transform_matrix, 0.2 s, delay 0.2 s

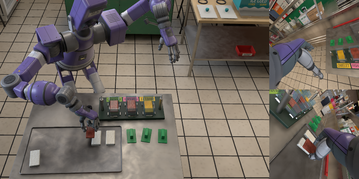R 586 -183 899, 33 -17 -93, 45 89 0, 25, tips 15 18 124, 15 72 125, 6 44 69, -10 41 61. L 500 295 1133, 0 0 -100, -100 0 0, 96, tips 15 12 123, 21 -106 124, 4 -106 125, -13 -107 122. Base. Camera 1419 -445 2019, -61 37 -70, 50 87 3
right matrix: -0.829 0.454 0.326 0.586 0.422 0.891 -0.166 -0.183 -0.366 0.000 -0.931 0.899; gripper: 0.025; thumb: 0.015 0.018 0.124; index: 0.015 0.072 0.125; middle: 0.006 0.044 0.069; ring: -0.010 0.041 0.061
left matrix: 0.001 -1.000 0.000 0.500 -1.000 -0.001 0.001 0.295 -0.001 0.000 -1.000 1.133; gripper: 0.096; thumb: 0.015 0.012 0.123; index: 0.021 -0.106 0.124; middle: 0.004 -0.106 0.125; ring: -0.013 -0.107 0.122
base: 0.000 0.000 0.000

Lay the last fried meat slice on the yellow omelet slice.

right matrix: -0.830 0.453 0.326 0.578 0.423 0.891 -0.163 -0.081 -0.364 0.003 -0.931 0.918; gripper: 0.010; thumb: 0.015 0.022 0.124; index: 0.016 0.069 0.125; middle: 0.006 0.044 0.070; ring: -0.010 0.041 0.062
left matrix: 0.001 -1.000 0.001 0.500 -1.000 -0.001 0.001 0.295 -0.001 -0.001 -1.000 1.133
